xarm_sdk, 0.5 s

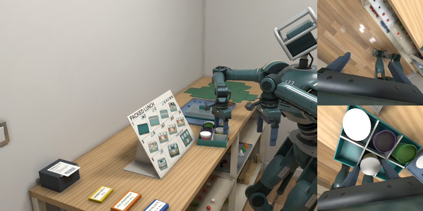R 378 -117 57, -1 -1 -100, 33 -95 1, 65. L 337 328 220, 0 0 -100, 0 -100 0, 110. Base. Camera 841 1389 751, -8 -94 -34, -99 10 -3
right.set_servo_cartesian([377.9, -116.6, 56.6, 179.6, 0.8, 19.0])
right.set_gripper_position(500)
left.set_servo_cartesian([336.8, 327.6, 219.8, 179.7, 0.0, 0.0])
left.set_gripper_position(850)
base.move(0.0, 0.0, 0.0)

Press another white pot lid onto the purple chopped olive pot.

right.set_servo_cartesian([378.0, -119.2, 69.8, 179.7, 0.7, 19.0])
left.set_servo_cartesian([336.5, 327.5, 220.2, 179.7, -0.1, 0.0])
base.move(-0.3, -0.1, 0.0)
